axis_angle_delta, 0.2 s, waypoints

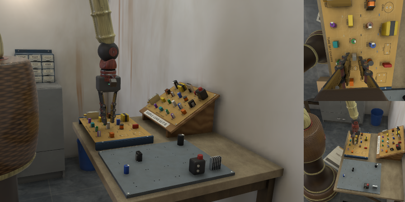R 488 -41 64, 0 0 -100, 95 -31 0, 21. Camera -152 -984 412, 67 71 -23, 73 -68 4

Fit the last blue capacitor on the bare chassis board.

position: -1.3 -2.8 3.5; rotation: -0.48 0.87 0.11 0.2; gripper: 2.7
